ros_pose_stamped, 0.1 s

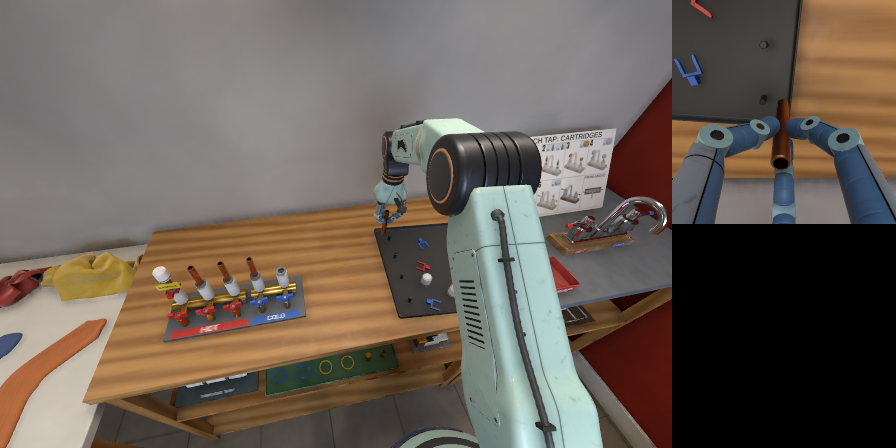R 610 -70 985, 0 0 -100, 50 87 0, 8, tips 0 -13 146, 8 6 146, -12 7 146. Base. Head -11 45. Camera 50 194 1561, 69 -13 -71, -18 -98 0
pose: {position: {x: 0.6099, y: -0.0701, z: 0.9851}, orientation: {x: -0.259, y: -0.966, z: 0.001, w: 0.002}}
gripper: {position: 0.0083}
thumb: {thumb_x: 0.0000, thumb_y: -0.0130, thumb_z: 0.1459}
index: {index_x: 0.0080, index_y: 0.0056, index_z: 0.1459}
middle: {middle_x: -0.0119, middle_y: 0.0068, middle_z: 0.1457}
base: {forward: 0.0000, left: 0.0000, turn_left: 0.000}
head: {pan: -0.184, tilt: 0.787}

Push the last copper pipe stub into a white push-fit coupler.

pose: {position: {x: 0.5920, y: -0.0255, z: 1.0050}, orientation: {x: -0.259, y: -0.966, z: 0.001, w: 0.003}}
gripper: {position: 0.0079}
thumb: {thumb_x: 0.0000, thumb_y: 0.0075, thumb_z: 0.1344}
index: {index_x: -0.0135, index_y: -0.0094, index_z: 0.1284}
middle: {middle_x: 0.0116, middle_y: -0.0071, middle_z: 0.1282}
base: {forward: 0.0001, left: 0.0001, turn_left: 0.000}
